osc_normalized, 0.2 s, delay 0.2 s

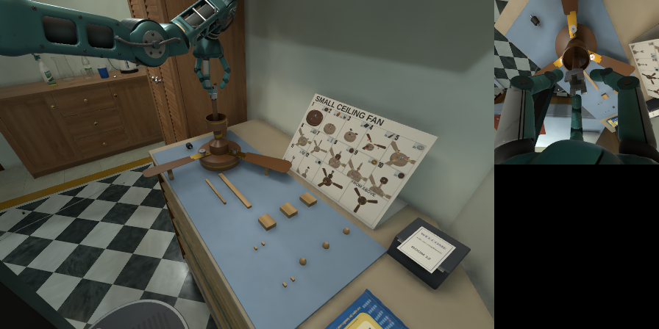R 610 243 323, 0 -1 -100, 38 -92 1, 50, tips 0 -33 152, 29 17 153, -29 17 152. Base. Camera 278 -506 566, 43 69 -58, 84 -54 -2

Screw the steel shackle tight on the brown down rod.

[0.009, -0.035, 0.001, 0.001, -0.002, -0.010, 0.32, 0.000, 0.000, 0.000, 0.000, 0.000, 0.000, 0.000, 0.000, 0.000, 0.000, 0.000, 0.000]
